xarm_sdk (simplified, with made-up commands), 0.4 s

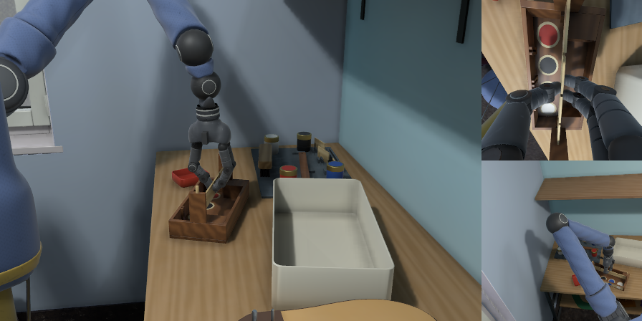R -150 -695 91, -4 -3 -100, -75 -66 5, 0, tips 0 -10 175, 15 10 177, -15 10 177. Base. Camera -1210 -4 616, 76 -56 -34, -60 -80 -1
arm.set_servo_cartesian([-150.2, -694.6, 91.5, 177.3, 0.2, -48.6])
arm.set_gripper_position(0)
arm.move_thumb(0.0, -10.2, 175.2)
arm.move_index(15.2, 9.8, 177.1)
arm.move_middle(-15.2, 9.7, 177.2)
base.move(0.0, 0.0, 0.0)

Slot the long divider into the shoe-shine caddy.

arm.set_servo_cartesian([-150.6, -695.2, 84.3, 177.3, 0.2, -48.6])
arm.move_thumb(0.0, 15.9, 160.1)
arm.move_index(15.2, -12.4, 165.8)
arm.move_middle(-15.2, -12.4, 165.8)
